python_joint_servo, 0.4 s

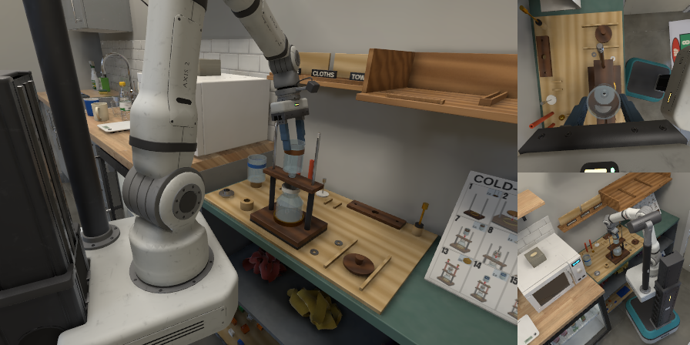R joints -29 7 117 -17 61 109, 441 145 288, 8 -24 -97, -95 -32 0, 57. Torso joints 491. Base. Camera -2 -472 520, 43 81 -40, 89 -46 4
arm.servo_j([-0.502, 0.114, 2.037, -0.295, 1.058, 1.902])
arm.gripper.move(0.057)
torso.move(0.491)
base.move(0.000, 0.000, 0.000)

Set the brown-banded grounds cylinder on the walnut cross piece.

arm.servo_j([-0.502, 0.125, 2.049, -0.300, 1.035, 1.910])
arm.gripper.move(0.045)
